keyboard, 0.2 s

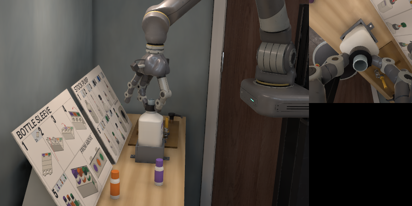R 3 373 1346, -3 100 2, -69 -3 73, 37, tips 0 -32 175, 30 95 176, 0 28 177, -30 94 177. Camera 575, 1 27 96, 100 -3 0

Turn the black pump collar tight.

> f1 e24 x15
